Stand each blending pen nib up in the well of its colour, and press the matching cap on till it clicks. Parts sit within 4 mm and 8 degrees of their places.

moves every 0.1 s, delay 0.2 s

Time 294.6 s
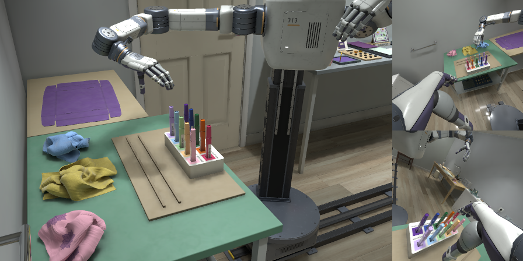C526 R464598530534594496587467464096t515488623i521603625m504606626r488606622l472603603e458556609 L612548518486594532584494553096t515512623i521394624m504394625r487393622l472396602e711506556

hold
hold
hold
hold
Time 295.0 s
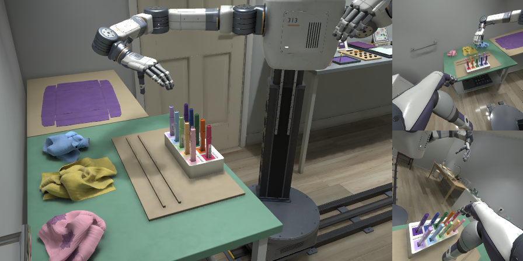C526 R464598530534594496587467464096t515488623i521603625m504606626r488606622l472603603e458556609 L612548518486594532584494553096t515512623i521394624m504394625r487393622l472396602e711506556

done
